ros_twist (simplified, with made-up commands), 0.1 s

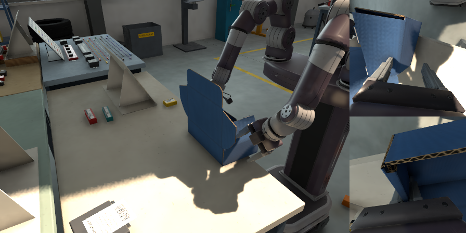R 523 -132 827, 41 0 -91, 0 100 0, 13. L 524 147 888, 15 -57 -81, 1 82 -58, 77. Base. Camera 1014 622 1404, -37 -77 -52, -89 45 -3

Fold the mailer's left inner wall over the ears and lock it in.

right_twist: {linear: {x: 0.000, y: 0.000, z: 0.000}, angular: {x: 0.00, y: 0.00, z: 0.00}}
right_gripper: {position: 0.009}
left_twist: {linear: {x: -0.001, y: -0.125, z: -0.020}, angular: {x: 0.47, y: 0.04, z: -0.03}}
left_gripper: {position: 0.074}
cmd_vel: {linear: {x: 0.000, y: 0.000}, angular: {z: 0.00}}
